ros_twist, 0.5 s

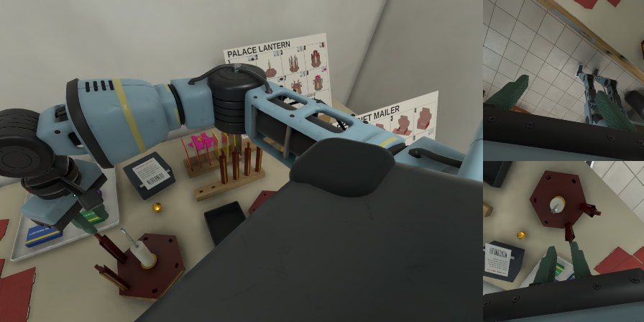R 486 -3 990, 0 1 -100, -50 86 1, 24. L 279 403 1147, 0 0 -100, 0 -100 0, 110. Base. Head -45 46. Camera 125 -56 1393, 49 -49 -72, -71 -71 0

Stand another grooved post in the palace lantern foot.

right_twist: {linear: {x: 0.002, y: -0.135, z: 0.001}, angular: {x: -0.01, y: 0.01, z: -1.60}}
right_gripper: {position: 0.024}
left_twist: {linear: {x: 0.000, y: 0.000, z: 0.000}, angular: {x: 0.00, y: 0.00, z: 0.00}}
left_gripper: {position: 0.110}
cmd_vel: {linear: {x: 0.000, y: 0.000}, angular: {z: 0.000}}
head: {pan: 0.00, tilt: 0.00}
